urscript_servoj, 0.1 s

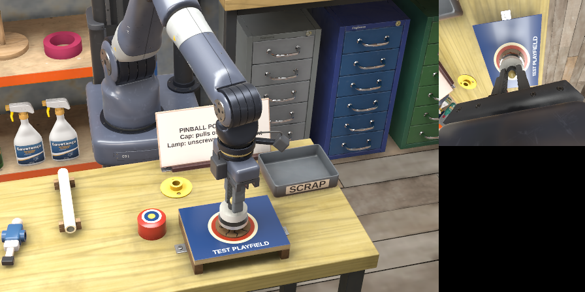R joints -16 40 65 0 74 -86, 570 144 105, 0 0 -100, 98 20 0, 21. Torso joints 416. Camera 1597 -119 1036, -78 18 -60, 21 98 2
servoj([-0.2761, 0.7056, 1.1362, -0.0016, 1.2996, -1.4949])
rq_move(206)
set_torso([0.416])

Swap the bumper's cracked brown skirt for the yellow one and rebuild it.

servoj([-0.2736, 0.7081, 1.1312, 0.0043, 1.3086, -1.9822])
rq_move(255)
